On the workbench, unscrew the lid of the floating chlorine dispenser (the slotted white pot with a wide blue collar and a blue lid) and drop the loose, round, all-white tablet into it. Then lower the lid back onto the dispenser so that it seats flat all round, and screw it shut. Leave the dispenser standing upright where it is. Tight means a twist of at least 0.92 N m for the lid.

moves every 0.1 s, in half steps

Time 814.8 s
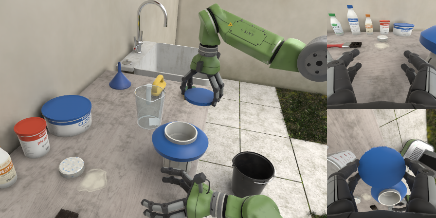C531 R536598443500600500582500443097t519445647i518558648m482560647r482441647e598543397 L498628364409522536536500593102t518559646i518441647m482441647r482559647e593612271

Ri502435484m502432485r502567484e501482499 L390480532489486471500
Ri502435484m502432485r502567484e501482499 L397482542489494471500
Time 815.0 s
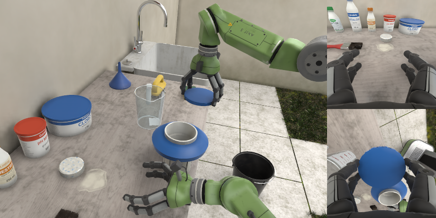C531 R536598443500600500582500443097t519445647i518558648m482560647r482441647e598543397 L490628366410530531533500594102t518559646i518441647m482441647r482559647e590615283

Ri502435484m502432485r502567484e501482499 L400482548489500471500
Ri502435484m502432485r502567484e501482499 L401482550489502471500
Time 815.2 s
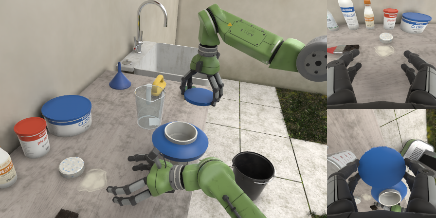C531 R536598443500600500582500443097t519445647i518558648m482560647r482441647e598543397 L476626372415543530533500594102t518559646i518441647m482441647r482559647e582616294

Ri502435484m502432485r502567484e501482499 L402482548489500471500e443496565
Ri502435484m502432485r502567484e500526503 L402484548489500474500e395470596
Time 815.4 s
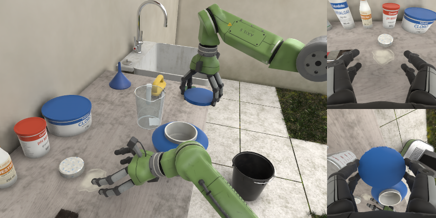C531 R536598443500600500582500443097t519445647i518558648m482560647r482441647e598543397 L466626377419551529533500594102t518559646i518441647m482441647r482559647e573615304

Ri502435484m502433485r502567484e501482499 L401490550493500481500e397468589
Ri502435484m502433485r502567484e504466499 L404496550497500491500
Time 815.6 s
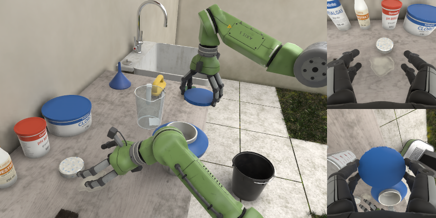C531 R536598443500600500582500443097t519445647i518558648m482560647r482441647e598547397 L455625382422557527533500594102t518559646i518441647m482441647r482559647e561612314

Ri502435484m502432485r502567484e504450499 L411504546
Ri502435484m502432485r502567484e504450499 L420506540
